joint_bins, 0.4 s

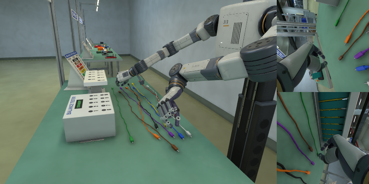R joints 43 52 -66 88 3 -62 30, 621 -438 62, 13 -71 -69, 98 18 0, 3, tips 16 33 123, 16 59 124, 6 43 73, -10 40 65, -21 39 58. L joints 70 32 -102 104 26 -108 70, 520 236 100, -12 67 -73, -99 -16 1, 3, tips 16 -33 123, 16 -59 124, 7 -43 73, -10 -40 65, -21 -39 59. Torso joints 816. Camera 780 760 421, -22 -92 -33, -97 24 0

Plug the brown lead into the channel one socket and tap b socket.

127 124 127 120 125 132 130 26 127 116 132 126 141 132 128 128 130 128 128 131 128 128 131 116 120 118 108 118 135 133 26 127 140 132 126 115 132 128 128 130 128 128 131 128 128 131 128
